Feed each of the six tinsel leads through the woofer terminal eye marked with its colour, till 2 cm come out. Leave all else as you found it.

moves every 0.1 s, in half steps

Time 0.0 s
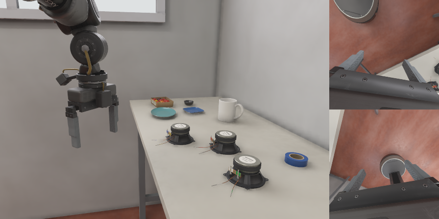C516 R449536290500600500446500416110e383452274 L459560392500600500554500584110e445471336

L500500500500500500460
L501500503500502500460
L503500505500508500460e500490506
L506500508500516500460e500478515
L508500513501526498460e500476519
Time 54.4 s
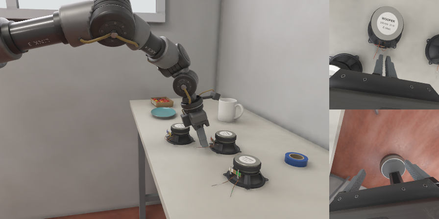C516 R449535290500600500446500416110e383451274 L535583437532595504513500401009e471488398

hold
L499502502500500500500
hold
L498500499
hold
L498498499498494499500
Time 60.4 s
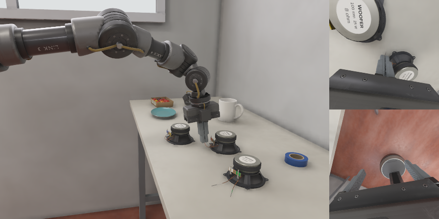C516 R449535290500600500446500416110e383451274 L536584446514599501598486514001e469496417

L502500501515596498500
L502500501515600498500
L500498500517604499500
L497500501519612500500
L497502501519614500500
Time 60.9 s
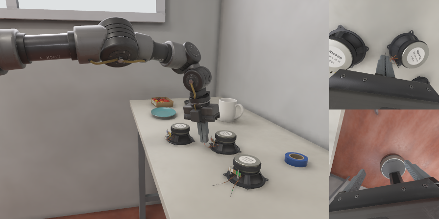C516 R449535290500600500446500416110e383451274 L536584446516599501580488441001e470502417

L497502501519610500500
L500502500517596499500
L500500500515574500500
L498500499510552501500
L498500499504530499500
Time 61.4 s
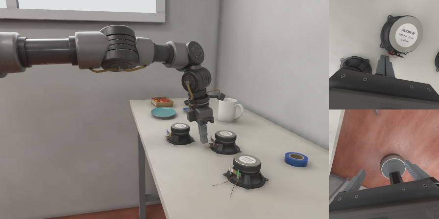C516 R449535290500600500446500416110e383451274 L536584446517599503517500401001e471506416

L500500500503514499500
hold
hold
hold
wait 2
L499500497
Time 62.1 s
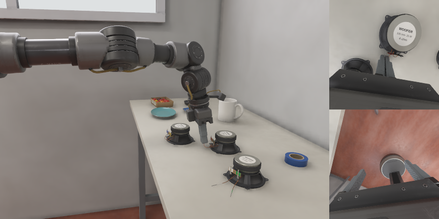C516 R449535290500600500446500416110e383451274 L536584446517598503514500401001e471506415

L498500493
L499500489
L500498487
L499498489
L500500492
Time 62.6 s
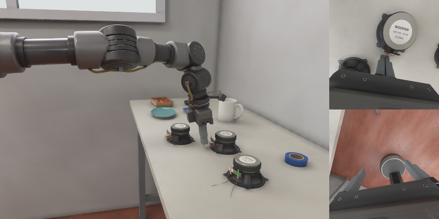C516 R449535290500600500446500416110e383451274 L536584444518598503514500401001e471506412

hold
L501500498
L500498500
L502498501
L502498501
L502498501
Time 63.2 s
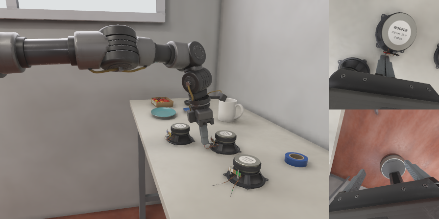C516 R449535290500600500446500416110e383451274 L536584443517598503514500401001e471506413

L504498499
L506496500
L506496500
L506496502
L506498502e495500515
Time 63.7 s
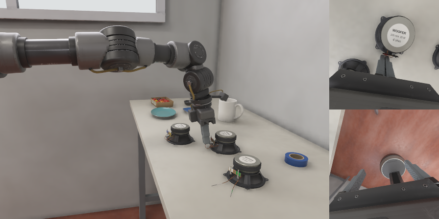C516 R449535290500600500446500416110e383451274 L538584444517598503514500401001e471506416

L506496502e496496511
L504496499e496494505
Le499498504
L502498501e501498503
L500500500500500500508e497500501
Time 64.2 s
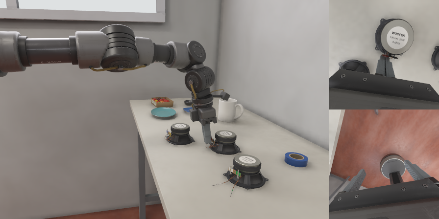C516 R449535290500600500446500416110e383451274 L539583444517598503514500401001e470506418

Le500500500
hold
hold
L500498500
hold
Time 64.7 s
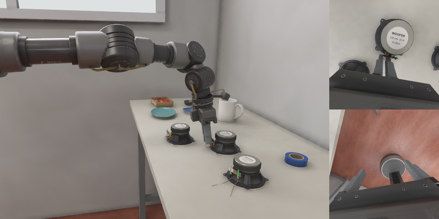C516 R449535290500600500446500416110e383451274 L539583444517598503514500401008e470506418

L498496499
L494494498
L490496497
L484500497500500494500
L482502497503500484500
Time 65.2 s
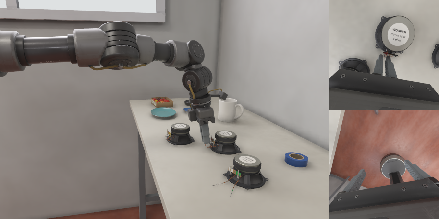C516 R449535290500600500446500416110e383451274 L537583443518598502514500401008e471504413

L480502498505500478500
L482500497505500478500
L485500500502500486500
L491500501500500492500
hold
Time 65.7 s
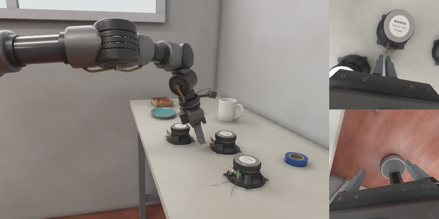C516 R449535290500600500446500416110e383451274 L534583443532595504514500401008e474503395

hold
L501500498
hold
hold
L500502500499498502500
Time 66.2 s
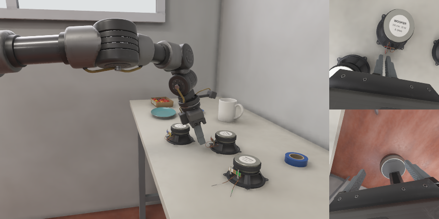C516 R449535290500600500446500416110e383451274 L534583443532595504514500401008e474503395

L503506499501496504500
L506512500500492506500
L507514498500492508500
L506514500498492508500
L504510499498494506500
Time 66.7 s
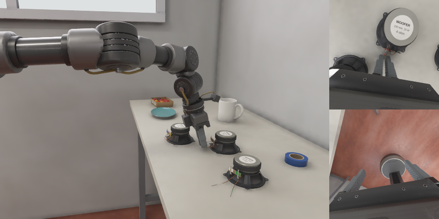C516 R449535290500600500446500416110e383451274 L535586443526596505519500402008e474505398

hold
hold
L500498500
L500498500500500500497
hold
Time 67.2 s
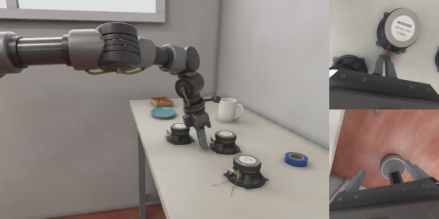C516 R449535290500600500446500416110e383451274 L535587443526596505520500402008e473505400

L500500500
hold
hold
hold
L502498501499502502500
L506498502499502504500
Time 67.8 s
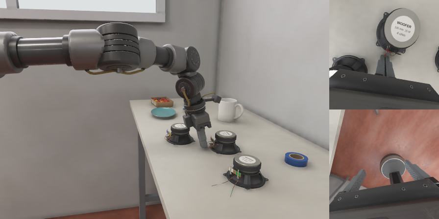C516 R449535290500600500446500416110e383451274 L535587443525597505520500402001e473505400

L510496503500504508500
L510496501500506508500
L510496501500506508500
L510496503498506508500
L508496502498506506500
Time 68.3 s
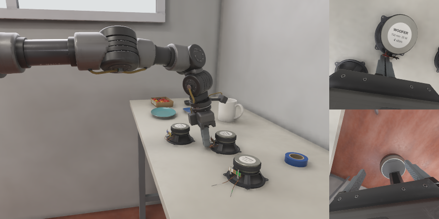C516 R449535290500600500446500416110e383451274 L538586443518598503515500401001e472507412

L507494504499504504500
hold
L502496501500500500508
L501498498
hold
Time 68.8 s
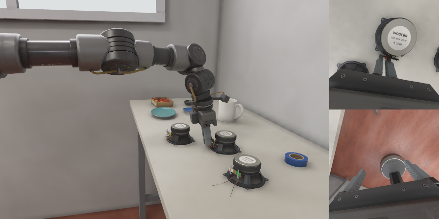C516 R449535290500600500446500416110e383451274 L539585444517598503514500401009e470508419

hold
hold
L498494499
L496488499
L494484498e505482485
L490486497e504480474
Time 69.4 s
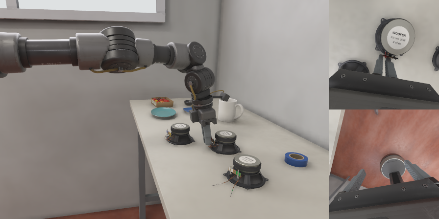C516 R449535290500600500446500416110e383451274 L539584444518598503514500401009e470506417

L484494497500500494500e511476437
L480500496500500485500
L482500497503500478500
L482500497505500478500
L485500500505500485500
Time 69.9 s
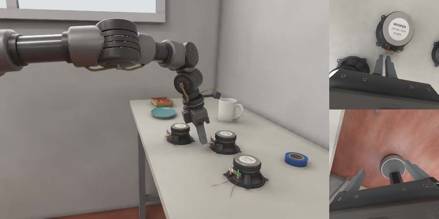C516 R449535290500600500446500416110e383451274 L535583443529596504514500401009e473503398

L491500501502500492500
hold
hold
hold
L498500499
hold
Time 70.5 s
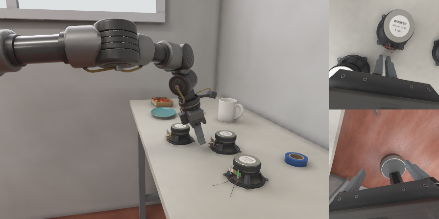C516 R449535290500600500446500416110e383451274 L534583443532595505514500401009e474503395

hold
L499482497502508501500
L500462494506516500500
L501448490510528501500
L502448482513536504492
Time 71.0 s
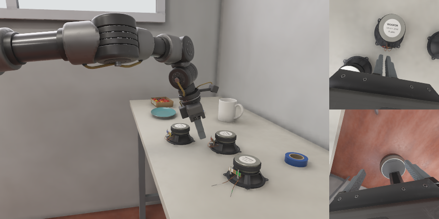C516 R449535290500600500446500416110e383451274 L534577442532595505502505400009e473500393

L504464466518548508500
L508482440524562510500e497490449
L513496404531578516500e495488429
L517498371533592521500e489482415
L520494349536602526500e487492414
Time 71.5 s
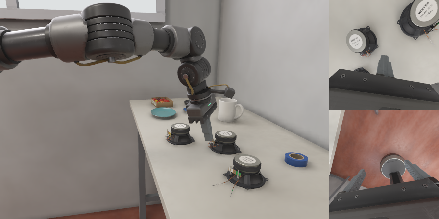C516 R449535290500600500446500416110e383451274 L537573422525597509444522420000e472497381

L519496338537608528510e487502421
L521498339532608531509e490510445
L519500351528602530500e496510478
L514500381523588528500e503504505
L512502409516576522500e504504520
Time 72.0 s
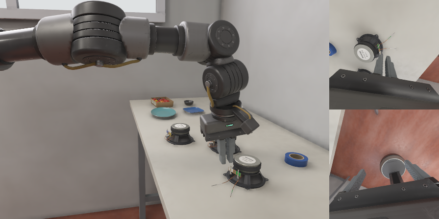C516 R449535290500600500446500416110e383451274 L541573388512598518401513493008e471498370

L507504444510560516500e506512527
L504514468507548513500e509518519
L502528482505540510500e505522510
L503538484503536509500e507528513
L502542486504532508500e505538516
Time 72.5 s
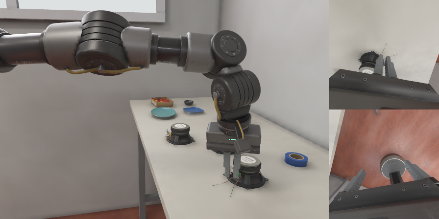C516 R449535290500600500446500416110e383451274 L542579381510598519405503531008e472502374

L501542490503526505500e505540516
L502534494503520505500e503528511
L501524498501512503500e501520509
L501512498499506502500e500510508
L499506497500504500500e501508503
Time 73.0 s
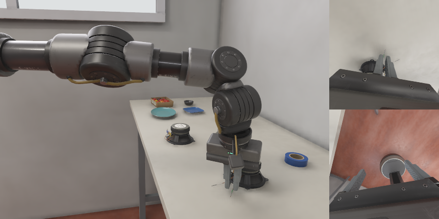C516 R449535290500600500446500416110e383451274 L542585379509598520410500543008e473509377

L499502497e501502498
hold
hold
hold
L500502500500498500500
L501506498
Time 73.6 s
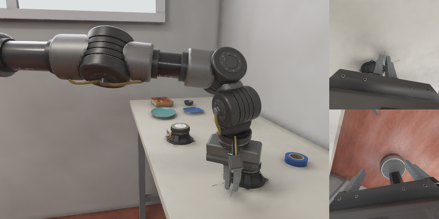C516 R449535290500600500446500416110e383451274 L542585379509598520410500543008e473509377

L503512499500498500500
L503512499500498500500
L500512500
L500508500
hold
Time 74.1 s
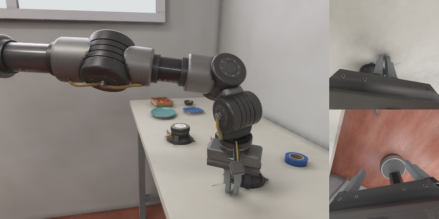C516 R449535290500600500446500416110e383451274 L543588379509598520409500542008e473511378

L500502500500500500497
hold
hold
hold
hold
hold
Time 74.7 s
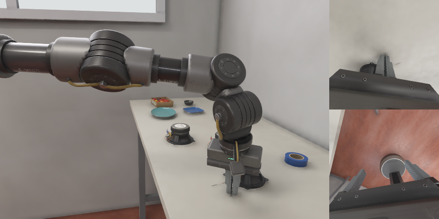C516 R449535290500600500446500416110e383451274 L543588379509598520409500542001e473511378

hold
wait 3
L502498501499492497500
L503494503497484495500
L507490504497474491500
L506486506497464489500
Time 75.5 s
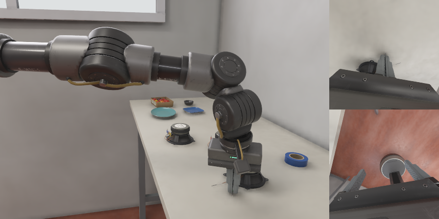C516 R449535290500600500446500416110e383451274 L544587380510598519405504530001e473510377

L507486504493454487500
L505488506492444487500
L505492506488432486500
L505492504486422483500
L503492503484414483500
